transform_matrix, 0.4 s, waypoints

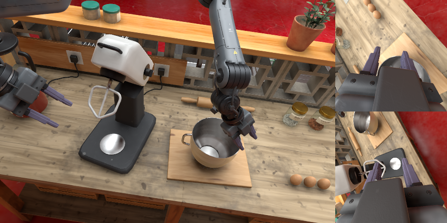R 347 35 453, 14 58 -80, 58 -70 -41, 50. L 506 587 259, 35 48 -80, 16 -87 -46, 50. Base. Camera 778 92 898, -57 34 -75, 41 91 9
right matrix: 0.804 0.578 0.138 0.347 0.407 -0.705 0.581 0.035 0.433 -0.411 -0.802 0.453; gripper: 0.050
left matrix: 0.924 0.157 0.348 0.506 -0.033 -0.875 0.483 0.587 0.380 -0.458 -0.804 0.259; gripper: 0.050
base: 0.000 0.000 0.000

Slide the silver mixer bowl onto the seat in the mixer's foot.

right matrix: 0.805 0.565 -0.182 0.264 0.550 -0.594 0.587 0.113 0.224 -0.572 -0.789 0.543
left matrix: 0.976 0.153 0.158 0.431 0.126 -0.978 0.166 0.636 0.180 -0.142 -0.973 0.227
